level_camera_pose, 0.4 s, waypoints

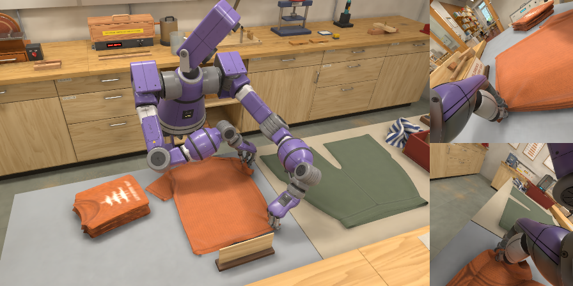R 160 904 1116, 0 100 1, 97 0 25, 0, tips 14 39 125, 22 51 126, 5 53 126, -12 47 122. L 237 905 767, -2 100 -1, 82 2 58, 0, tips 16 -39 125, 22 -51 126, 4 -48 125, -12 -47 121. Base. Camera 1721, 1 58 81, 100 -2 0
R540726529500600501597500525000t500500500i500500500m500500500r500500500 L559726442498600499582502558000t500500500i500500500m500500500r500500500 B500500500

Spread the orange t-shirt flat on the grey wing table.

R539723529500600501597500525000t508547472i496473485m500485491 L559725442498600499582502558000t505454472i496528486m501511493
